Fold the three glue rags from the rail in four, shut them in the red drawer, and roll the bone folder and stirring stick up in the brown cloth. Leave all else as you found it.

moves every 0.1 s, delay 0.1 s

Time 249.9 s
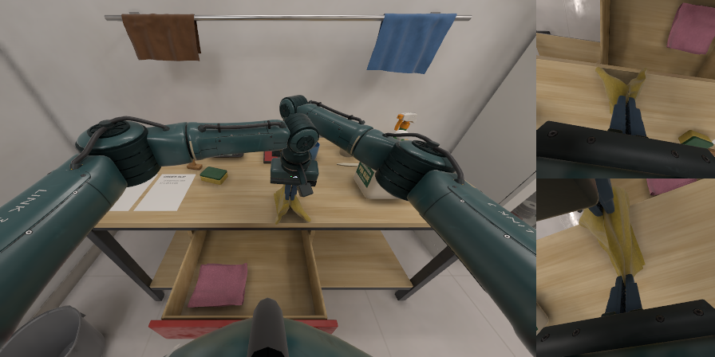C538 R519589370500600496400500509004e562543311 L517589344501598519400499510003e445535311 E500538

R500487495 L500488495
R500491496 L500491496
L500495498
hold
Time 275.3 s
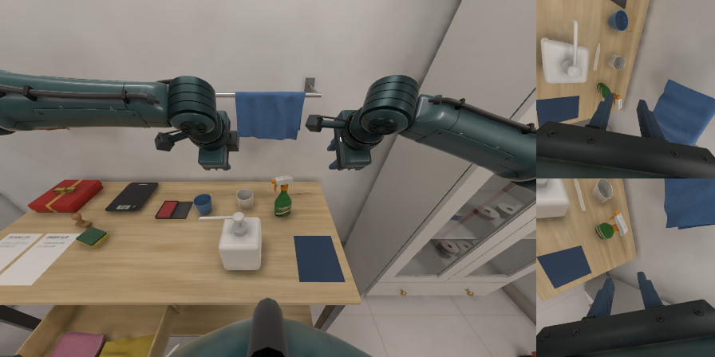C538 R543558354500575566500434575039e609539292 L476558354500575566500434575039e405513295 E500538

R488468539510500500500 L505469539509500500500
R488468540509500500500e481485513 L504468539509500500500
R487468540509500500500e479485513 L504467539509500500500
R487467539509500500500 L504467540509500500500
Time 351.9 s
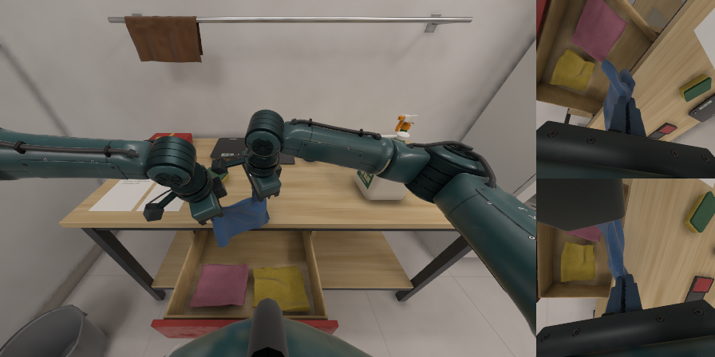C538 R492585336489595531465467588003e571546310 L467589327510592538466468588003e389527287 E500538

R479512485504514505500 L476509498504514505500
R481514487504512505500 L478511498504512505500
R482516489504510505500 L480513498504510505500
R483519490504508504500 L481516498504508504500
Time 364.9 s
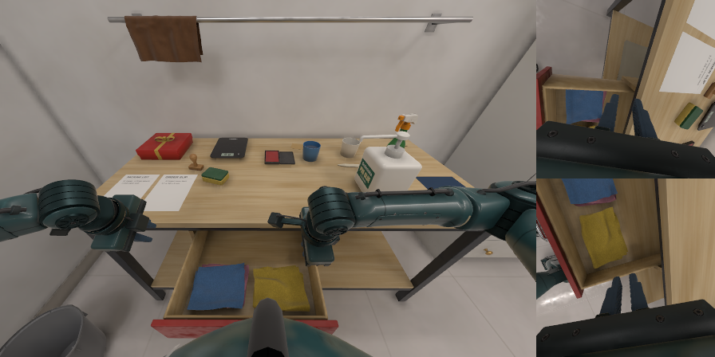C538 R525610309501597524500476597010e599557298 L424602322500592540500460592024e368540251 E500538

R488525465492500501496
R489523466492500500500e487516503
R490521468491499500497e488514502
R493518470491499500500
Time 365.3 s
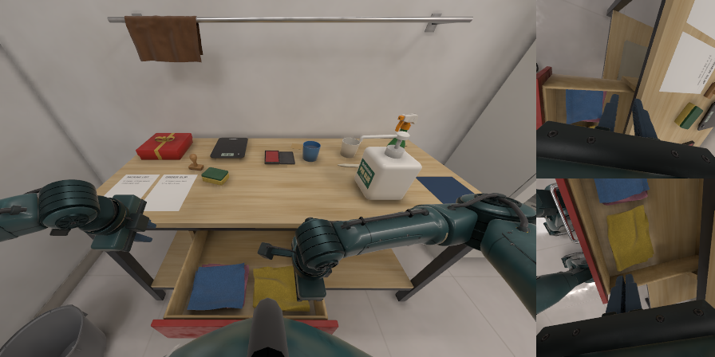C538 R520620295500599512499488599000e594564299 L424602322500592540500460592024e368540251 E500538

R496516471492500500500
R498513471494500500500
R499510472496500500500
R500508472497500500500
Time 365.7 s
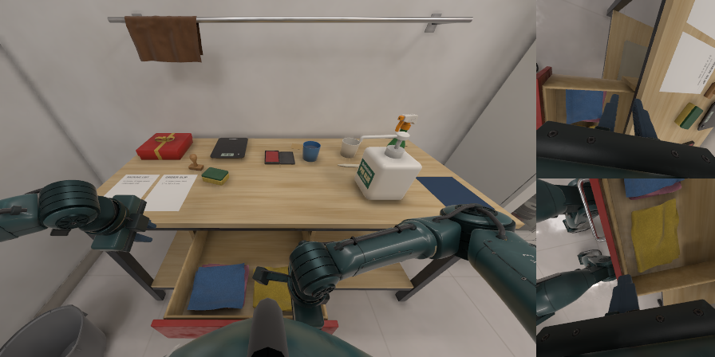C538 R519626283500600503499497600000e592570298 L424602322500592540500460592024e368540251 E500538

R500507473
R500506476499500501500
R500507479498500501500
R500508486
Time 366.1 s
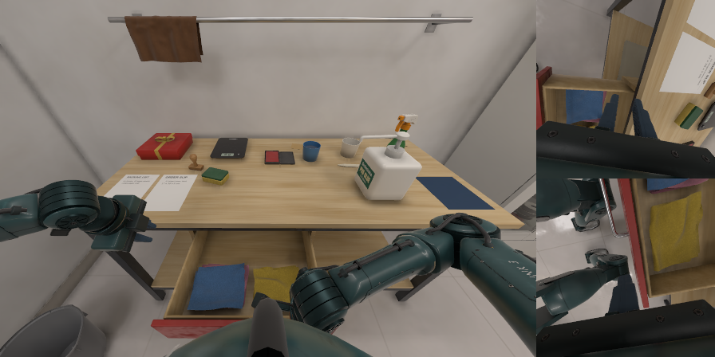C538 R519629273499600501499499600000e590575296 L424602322500592540500460592024e368540251 E500538

R500510492
R500513497
R500516499
R500520500
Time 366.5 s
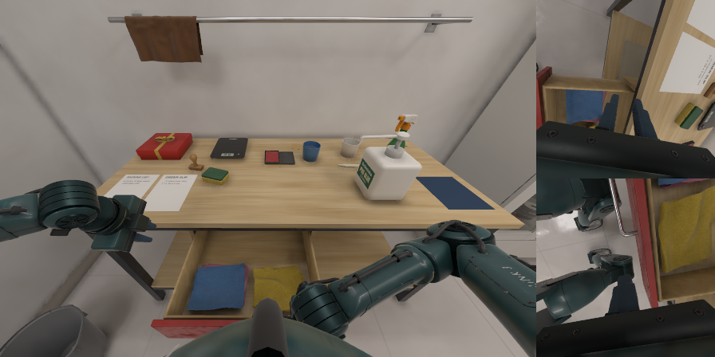C538 R519634271500600500499500600000e590578295 L424602322500592540500460592024e368540251 E500538

R500522500
R500525500
R500525500
R500522500
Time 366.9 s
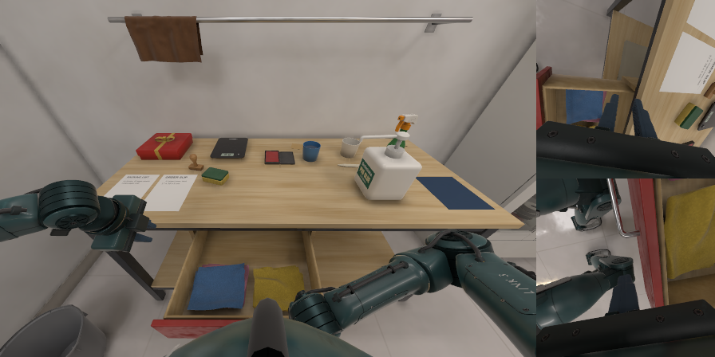C538 R519644271500600500499500600000e591582292 L424602322500592540500460592024e368540251 E500538

R500516500500500500500
R500509500
hold
hold
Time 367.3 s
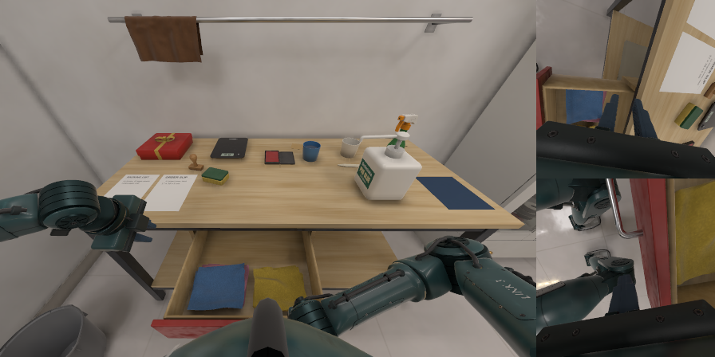C538 R519649271500600500499500600000e590583291 L424602322500592540500460592024e368540251 E500538

hold
hold
hold
R500499500
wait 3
R500500503
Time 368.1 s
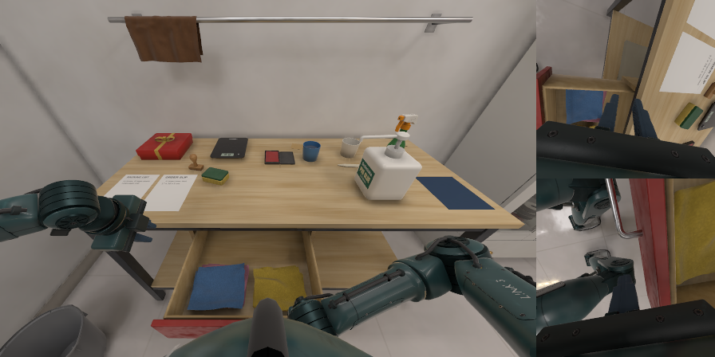C538 R519648271500600500499500600000e590583291 L424602322500592540500460592024e368540251 E500538

R500500507501500500500e499496504
R500500511503500500500e499495505
R500500513504500500500
R500500515504500500500
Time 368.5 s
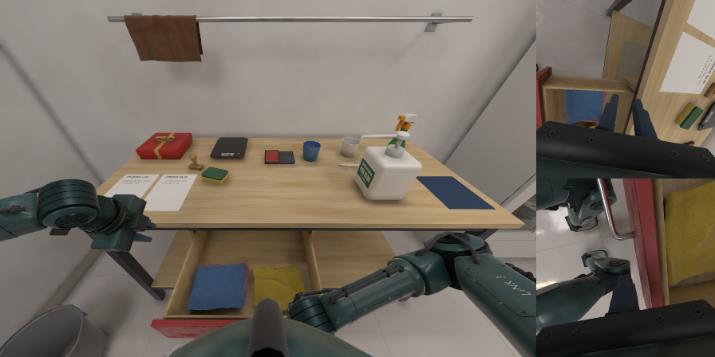C538 R519648275500600503499497600000e590581292 L424601322500592540500460592024e368540251 E500538

R500500516503501500500
R499500515503501500500
R499500516504500500500
R500500516504500500500
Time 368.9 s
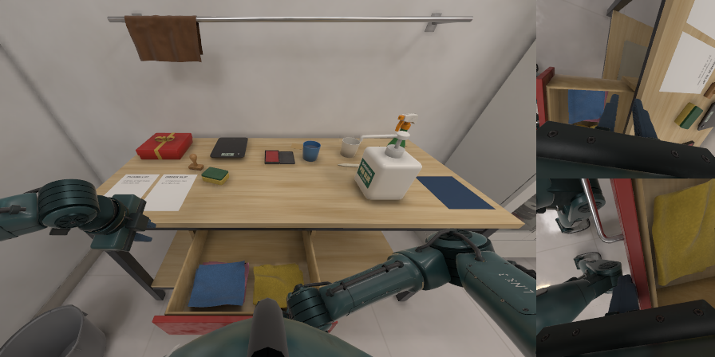C538 R519648281500600508500492600000e591580293 L424601322500591540500460591024e368540251 E500538

R500500516504500500500
R500500516504500500500
R500500516504500500500
R500500516504500500500
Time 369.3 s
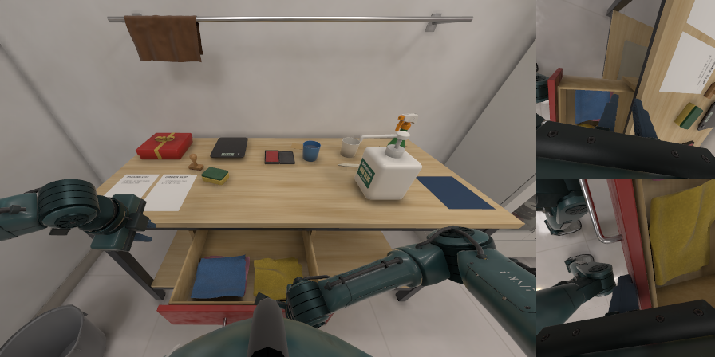C538 R519648288500599514500486599000e591579294 L424601322500591540500460591024e368540251 E500538

R500500516504500500500
R499500516505500500500
R499500517507500500500
R499500516508500500500
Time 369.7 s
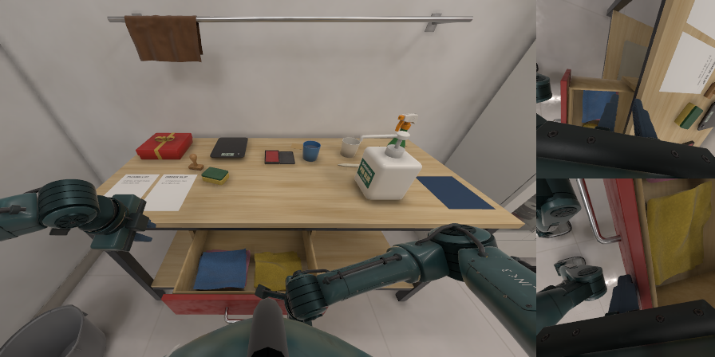C538 R519648294500598521500479598000e591578294 L424601322500592540500460592024e368540251 E500538

R499500516508500500500
R499500516508500500500
R499500517508499500500
R499500516508499500500e498497502
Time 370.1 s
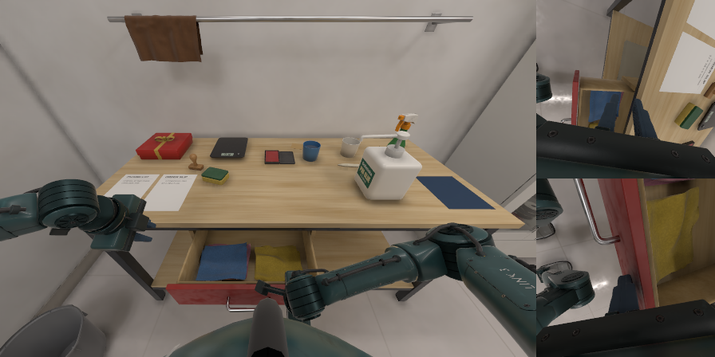C538 R519648301500595531500469595000e590578295 L424601322500592540500460592024e368540251 E500538

R499500516508500500500e498498502
R499500516508500501500e498499501
R499500516508500501500e498500501
R499500516508500500500
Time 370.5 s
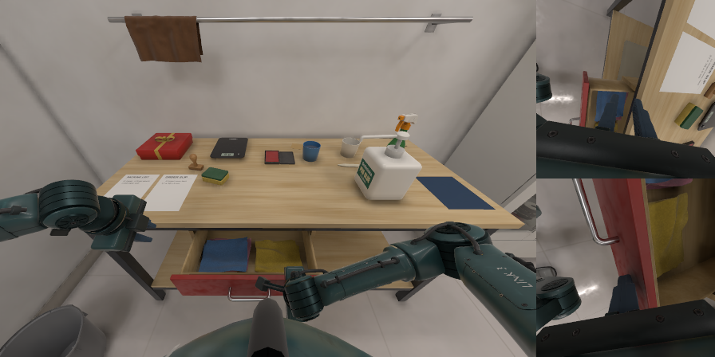C538 R519649307500591542500458591000e590578295 L424602322500592540500460592024e368540251 E500538

R499500516508500500500
R499500516508500500500
R499500516508500500500
R499500516508500500500
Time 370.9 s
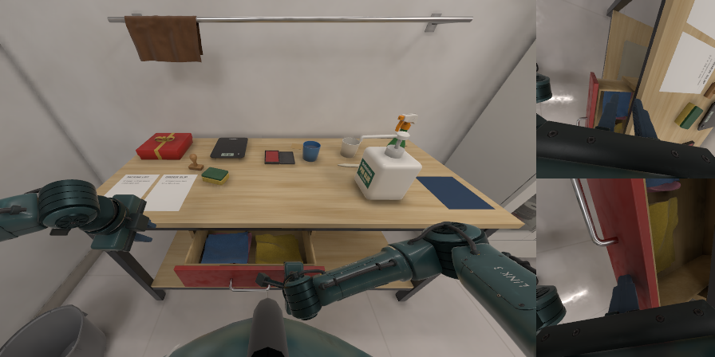C538 R519649314501585552500448585000e589578295 L424601322500592540500460592024e368540251 E500538

R500500516508499500500
R500501516508499500500
R500501516507500500500
R500501515507500500500
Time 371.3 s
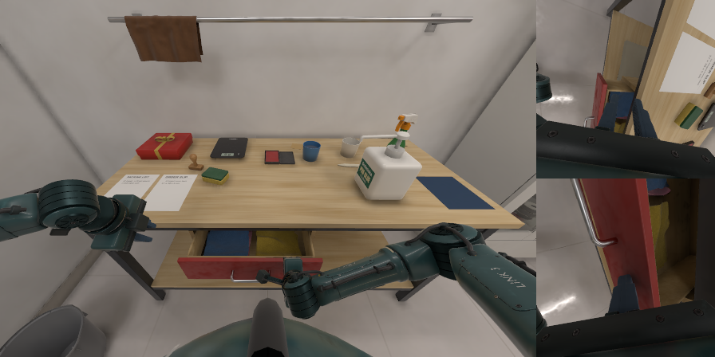C538 R519649321500579561500439579000e588579295 L424601322500591540500460591024e368540251 E500538

R499501515507500500500
R499501515507500501500
R499501516507500501500e496500502
R500501515507500500500
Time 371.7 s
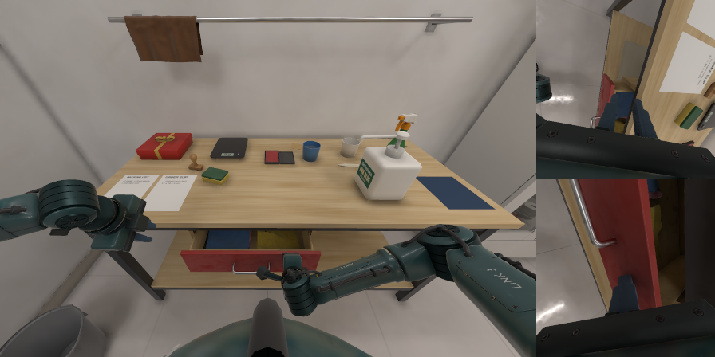C538 R519649327500572569500431572000e587579295 L424601322500591540500460591024e368540251 E500538

R500501516507500500500
R500501516507500500500
R500501515507500500500
R500501512506500500500
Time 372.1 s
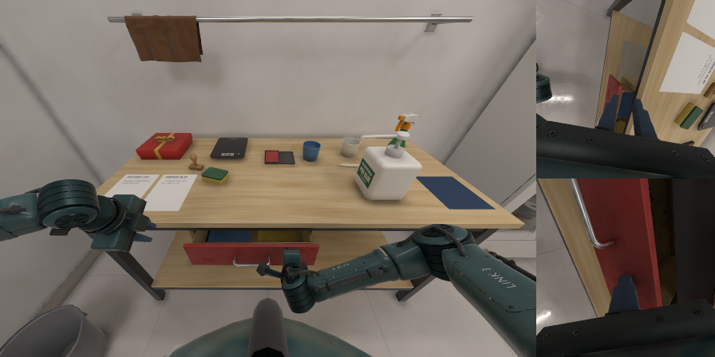C538 R519649333500565576500424565000e585580296 L424601322500591540500460591024e368540251 E500538

R500501509504500500500
hold
hold
hold
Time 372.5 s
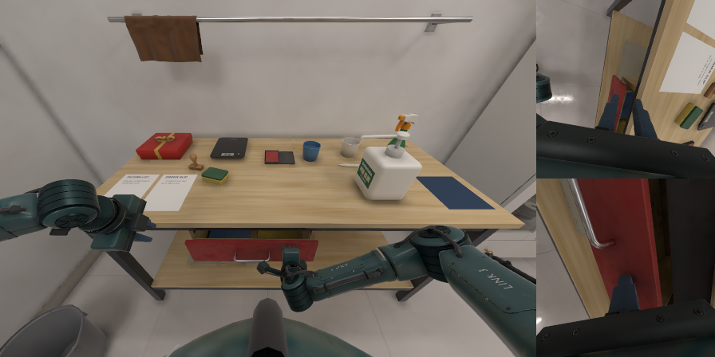C538 R519649335500562579500421562000e585581296 L424601322500591540500460591024e368540251 E500538

R500501501
hold
R500501503
R500501504
R500501505
R500501504
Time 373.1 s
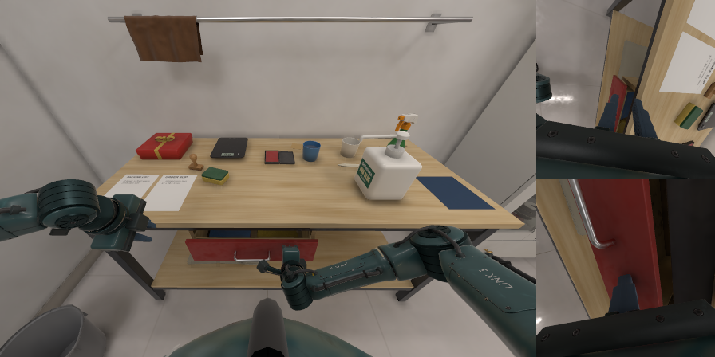C538 R519649337500562579500421562000e585581296 L424601322500591540500460591024e368540251 E500538

R500501504
R500501504
R500501505
R500501504
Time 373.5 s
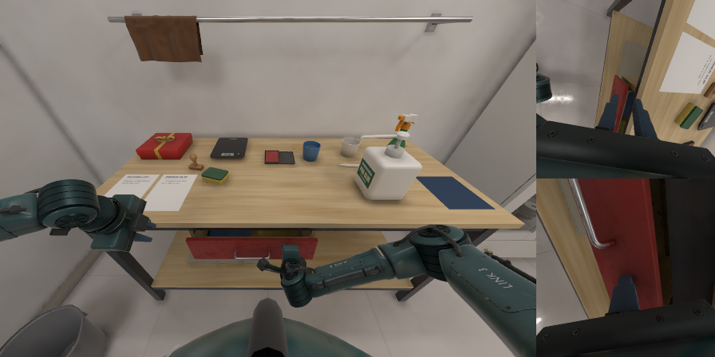C538 R519650338500562579500421562000e585580296 L424601322500591540500460591024e368540251 E500538

R500501504
R500500504
R500500505
R500500505
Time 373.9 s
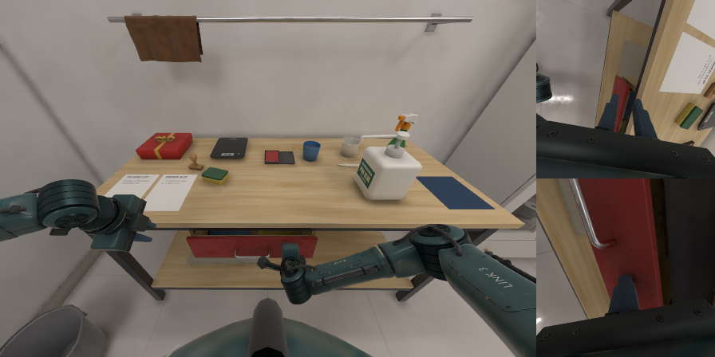C538 R519650339500562579500421562000e584580296 L424601322500591540500460591024e368540251 E500538

R500500505
R500501504
R500501504
R500501504
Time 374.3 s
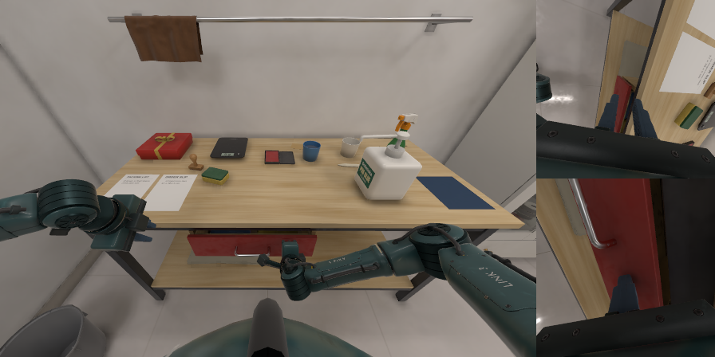C538 R519650341500562579500421562000e584580296 L424601322500591540500460591024e368540251 E500538

R500501504
R500501504
R500501504e498497502
R500500504e498496503
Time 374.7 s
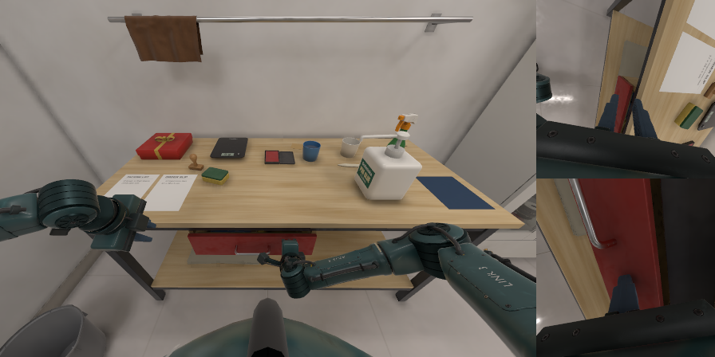C538 R519650342500562579500421562000e584580297 L424601322500591540500460591024e368540251 E500538

R500500504
R500500505
R500500505
R500500500
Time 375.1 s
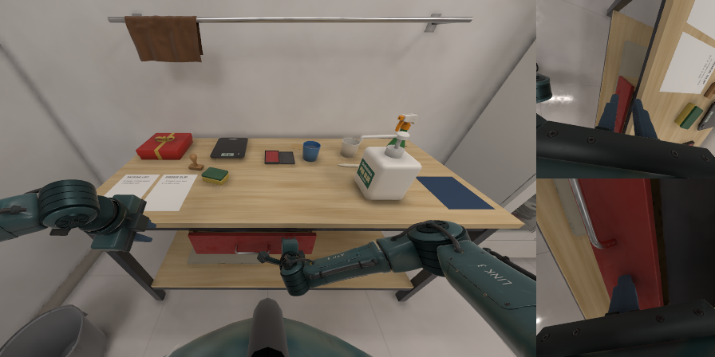C538 R519650343500562578500422562000e584579297 L424601322500591540500460591024e368540251 E500538

hold
hold
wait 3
R500500494501499500540
R500500487501499500540
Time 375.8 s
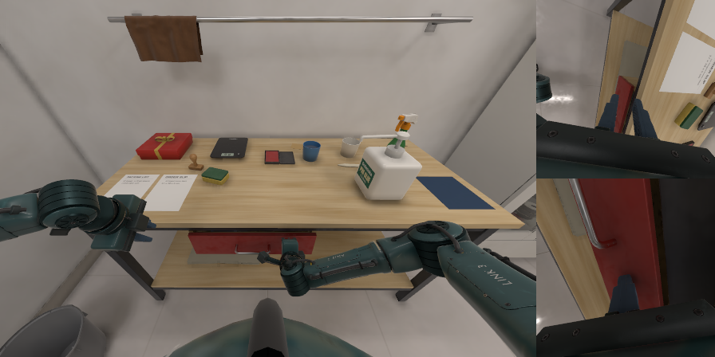C538 R519650343500562579500421562000e584579297 L424601322500591540500460591024e368540251 E500538

R500499478500500500540
R500497474500500500540
R500496473500500500537
R501495475e502502498
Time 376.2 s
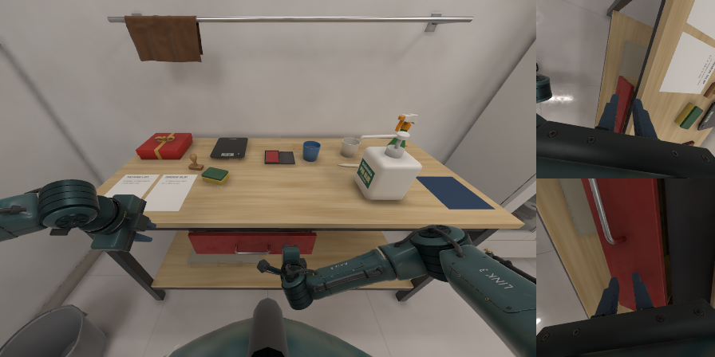C538 R519649334499561579500421561032e586582295 L424601322500592540500460592024e368540251 E500538

R501493478
R501491481
R503486482501500500500
R506479484502500500500
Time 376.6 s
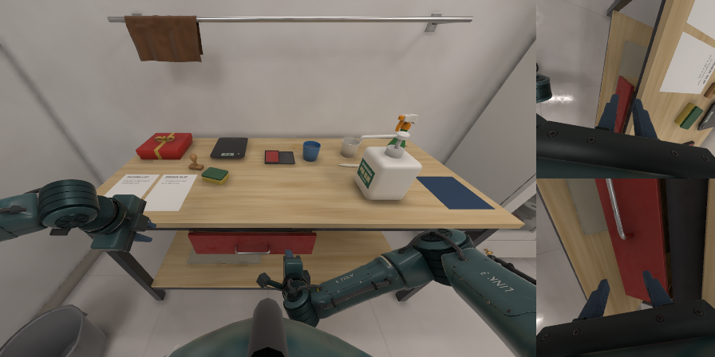C538 R519646324499561579500421561055e587582294 L424601322500592540500460592024e368540251 E500538

R509469486503500500500
R512461488e514484502
R514456490502500500500e515480503
R514455493503500500500e515479503
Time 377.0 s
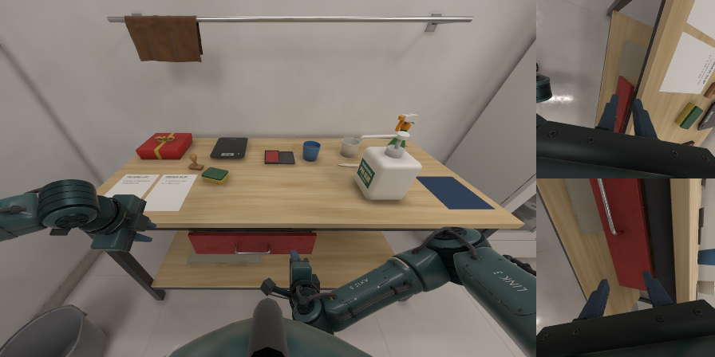C538 R523632318499559581500419559055e593576294 L424602322500591540500460591024e368540251 E500538

R511456498505500500500
R508458503506500500500
R507459508508501500500
R506459512509501500500
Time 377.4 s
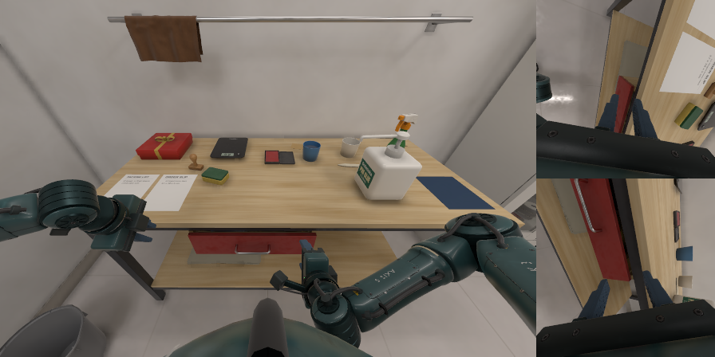C538 R527614318499553585500415553055e598569295 L424601322500592540500460592024e368540251 E500538

R506459517510500500500e507477504
R506460521510500499500
R505459526509500500500
R504459530509500500500
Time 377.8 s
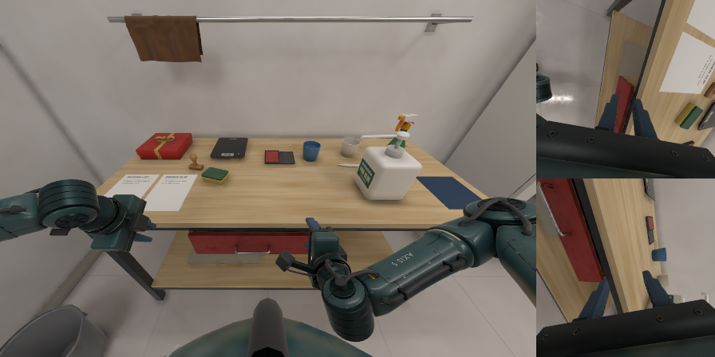C538 R530597325499541591499409541055e601559296 L424601322500591540500460591024e368540251 E500538

R503459535510500500500e509472500
R502460537510500500500e506473500
R502466532508500500500e506481498
R501475524505500500500e504489498
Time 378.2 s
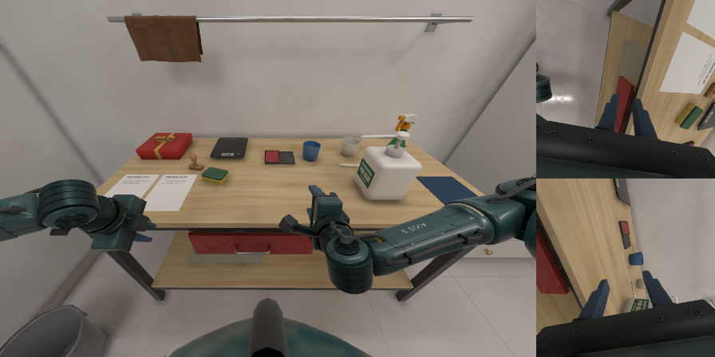C538 R531579339499529596500404529055e605549296 L424601322500592540500460592024e368540251 E500538

R501487514e502492499
R500495505501500500500e500497500
R500500500
hold
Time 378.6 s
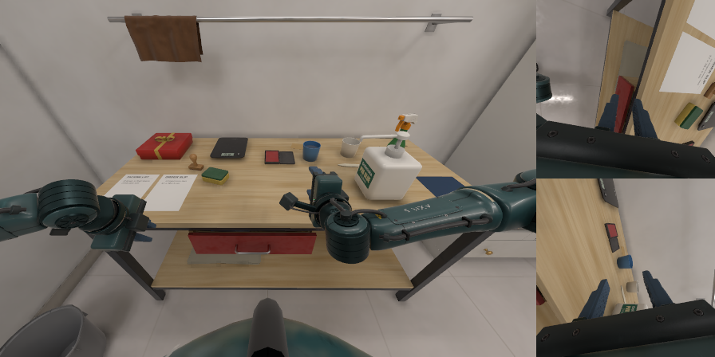C538 R531574344499526597500403526055e605547295 L424601322500592540500460592024e368540251 E500538

hold
hold
R500501500
R500501499
hold
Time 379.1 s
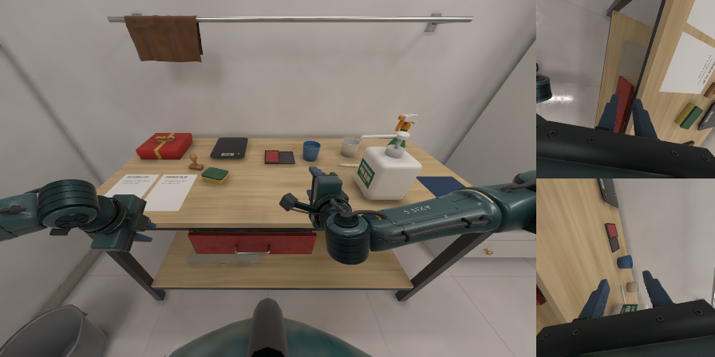C538 R532575344499526597500403526055e605547295 L424601322500592540500460592024e368540251 E500538

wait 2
B500501500
B501503500
B503506500
B504510500
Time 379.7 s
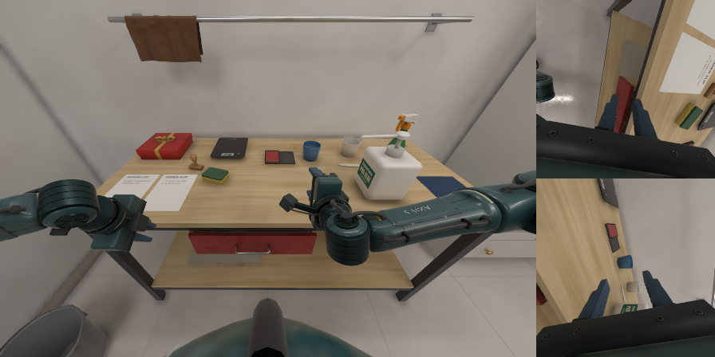C538 R531575344499526597500403526055e605547296 L424601322500591540500460591024e368540251 E500538

B505514500
B506517500
B508520500
B509523500
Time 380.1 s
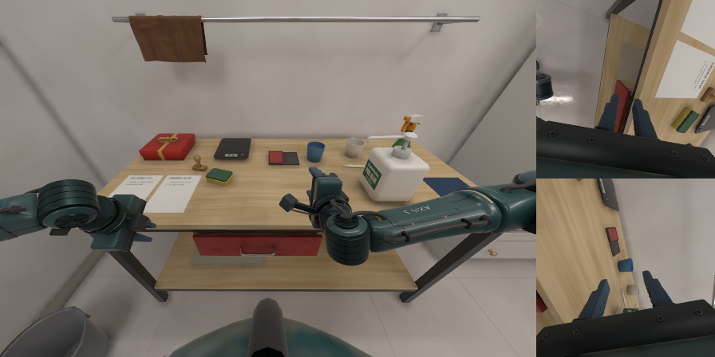C538 R531575344499526597500403526055e604547296 L424601322500591540500460591024e367540251 E500538

B510526500
B511529500
B512532499
B513534499
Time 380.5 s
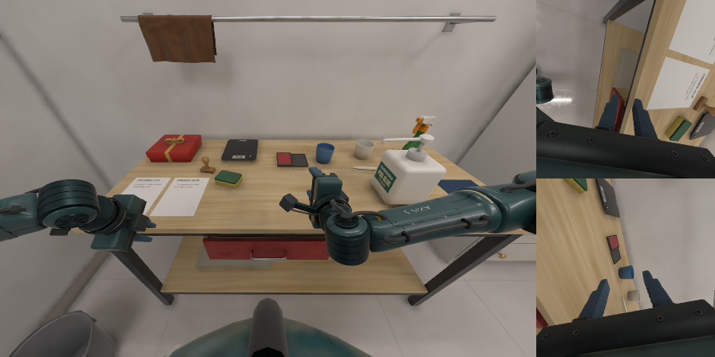C538 R531575344499526597500403526055e603547296 L424601322500591540500460591024e366540252 E500538

B514535500
B514536500
B514538500
B515539500
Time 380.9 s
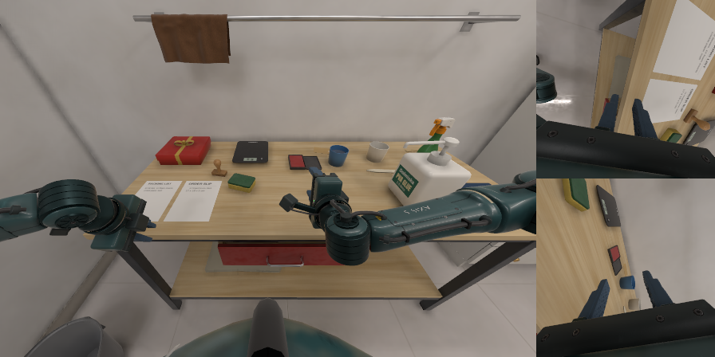C538 R531575344499526597500403526055e603547296 L424601322500592540500460592024e366540251 E500538

B516540500
R500501501 B516541500
B515541500
B515541500
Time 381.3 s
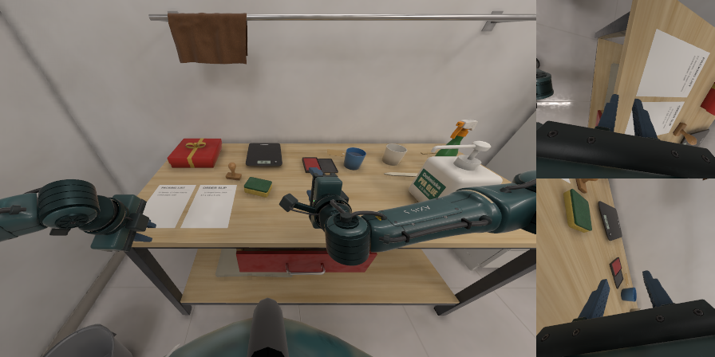C538 R531575344499526597500403526055e603547296 L424601322500592540500460592024e366540251 E500538

B515540499
B515539499
B515538500
B515537500
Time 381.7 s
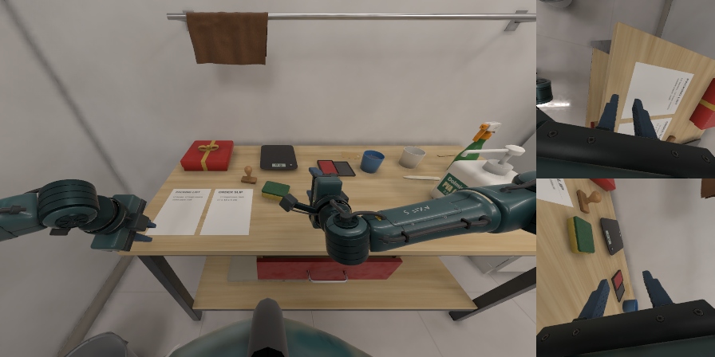C538 R531575344499526597500403526055e603548296 L424601322500592540500460592024e366540251 E500538

B514535500
B512533500
B511531500
B511528500
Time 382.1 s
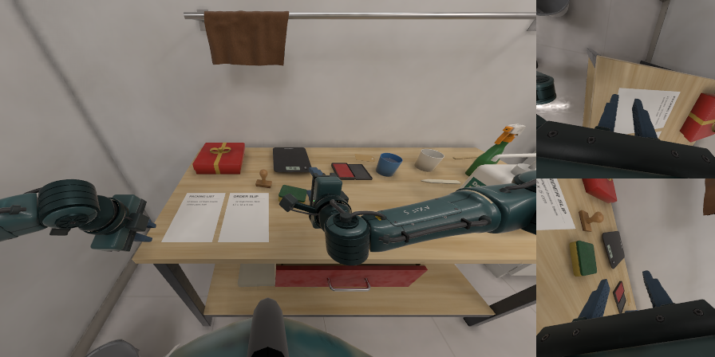C538 R532575344499526597500403526055e604547296 L424601322500592540500460592024e366540251 E500538

B510526500
B509523500
B508520500
B506516500
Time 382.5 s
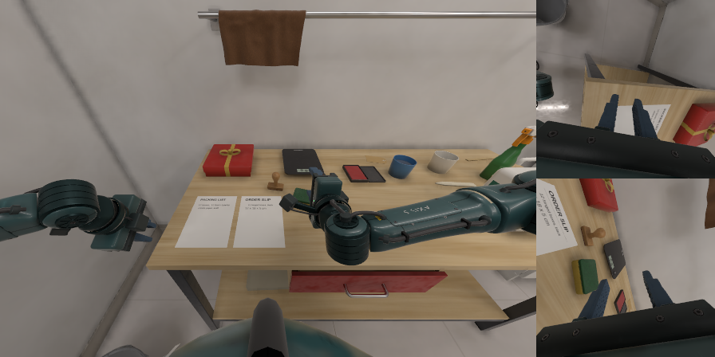C538 R532575344499526597500403526055e605548296 L424601322500592540500460592024e367540251 E500538

B505513500
B504510499
B503506500
hold
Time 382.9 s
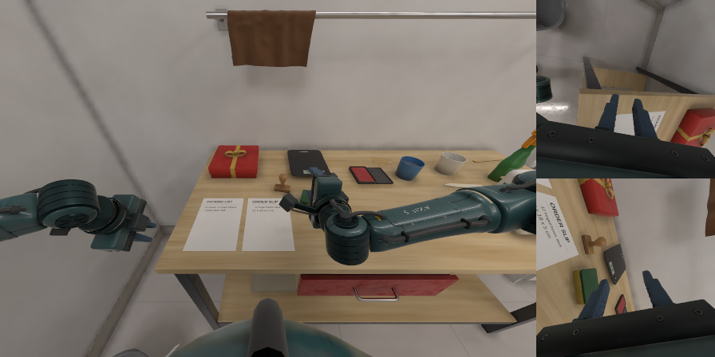C538 R532575344499526597500403526055e605547295 L424601322500592540500460592024e368540251 E500538

hold
hold
hold
R500497502501500500500 L504494504503500500531
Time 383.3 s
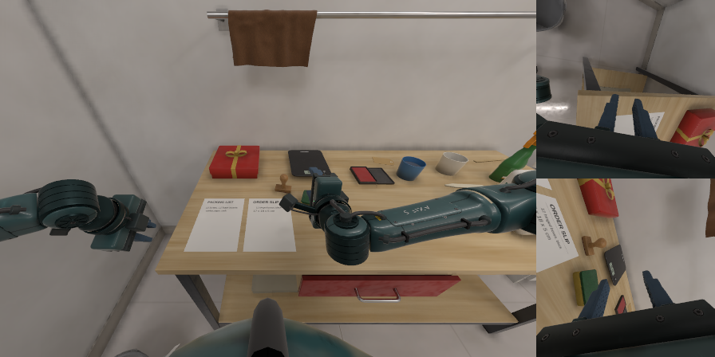C538 R531575344499526597500403526055e605547295 L424601322500592540500460592024e368540251 E500538

R500494505502500500500 L509487510508500500500
R499491508503500500500 L514478516513500500500
R499488511504500500500 L518473521516500500500
R498486513505500500500 L520471523517500500500
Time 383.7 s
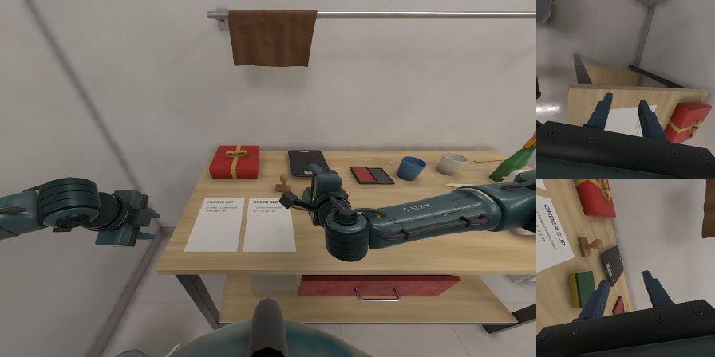C538 R531572347499523597500403523055e605546296 L428595327500585552500448585052e369539254 E500538

R498486513505500500500 L521471524517500500500
R498486514505500500500 L520471524517500500500
R498486514505500500500 L520471525518500500500
R498486515505500500500 L520471525518499500500
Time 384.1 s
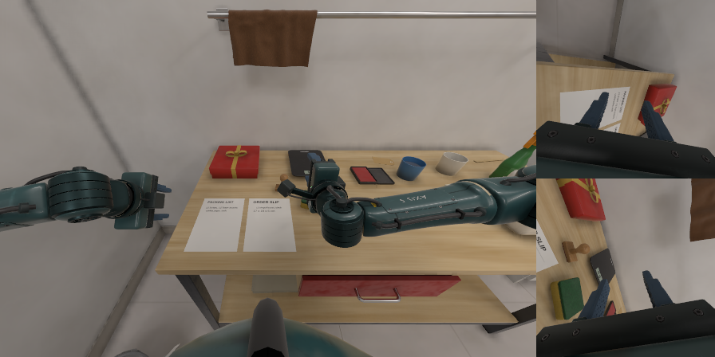C538 R531566352500515599500401515055e604545296 L437583336500570571500429570055e372537262 E500538

R498486515505499500500 L521471526518499500500e513492527
R499485516506500501500 L521472526518500500500
R498484517507500501500 L521472527518500500500
R497484518508500500500e496494504 L521473527517500500500
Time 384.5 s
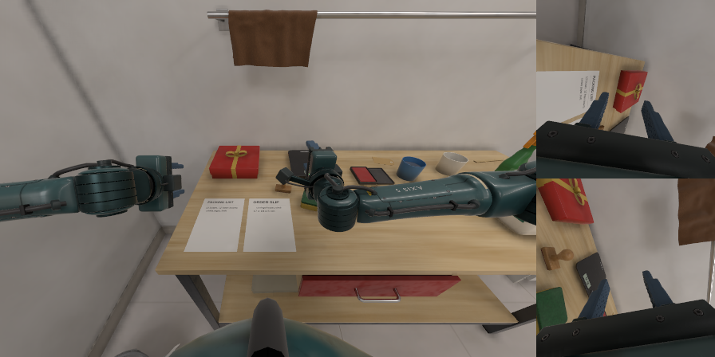C538 R530560359499507600500400507055e603544297 L445571347499550587499413550055e377535273 E500538

R497483519509500500500 L522473528517500500500
R497483520510500500500 L522474528517500501500
R497483520510500500500 L522474529518500501500e522498527
R497484521510500500500 L522474529518500500500
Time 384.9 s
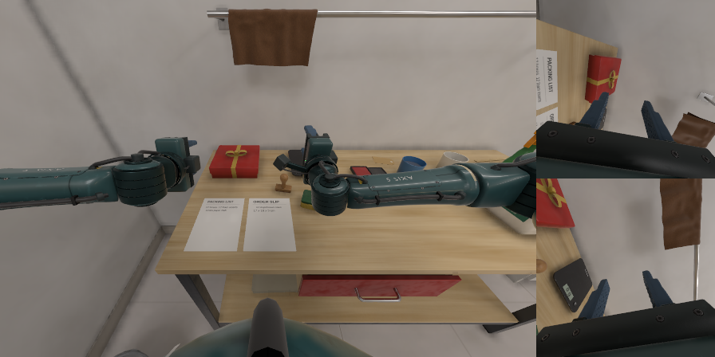C538 R529553367499494600500400494055e601542299 L454559359499527596500404527055e386534285 E500538

R497483522510500500500 L522475529518501500500
R497483522510500500500 L522475530517501500500
R498482522510499500500 L521475530517500501500
R498482522510499500500 L520475529518500500500e524503520
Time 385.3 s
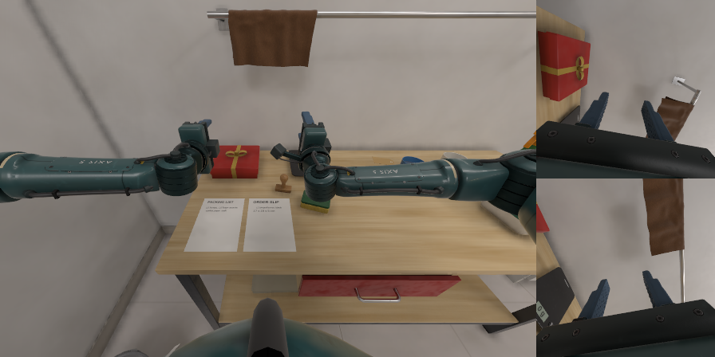C538 R528546376499480598500402480055e598542301 L464549371499502600500400502055e395535294 E500538

R498481523510500501500 L520475529518500500500e525503519
R499481523510500501500 L518475529517500500500e525501517
R500481523509500500500 L518476529516500501500
R502479523509500500500e490495505 L517475529515500501500
